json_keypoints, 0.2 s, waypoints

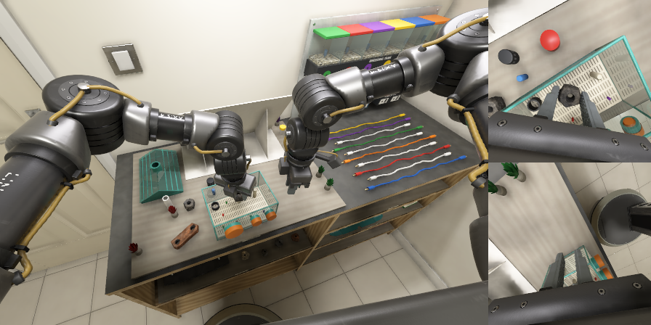R 449 -200 961, 0 0 -100, -99 13 0, 19. L 489 -49 895, 15 -9 -98, -52 -85 0, 37. Base. Head -9 49. Camera 127 -13 1463, 65 -10 -75, -15 -99 0
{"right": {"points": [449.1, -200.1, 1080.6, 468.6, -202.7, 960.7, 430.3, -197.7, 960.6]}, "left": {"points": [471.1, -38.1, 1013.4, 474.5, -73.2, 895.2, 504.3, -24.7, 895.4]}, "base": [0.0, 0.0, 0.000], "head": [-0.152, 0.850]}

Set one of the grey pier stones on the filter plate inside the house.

{"right": {"points": [449.1, -199.7, 1080.5, 468.8, -202.4, 960.6, 430.5, -197.4, 960.4]}, "left": {"points": [471.2, -37.9, 990.2, 484.3, -57.6, 872.1, 494.8, -40.4, 872.1]}}
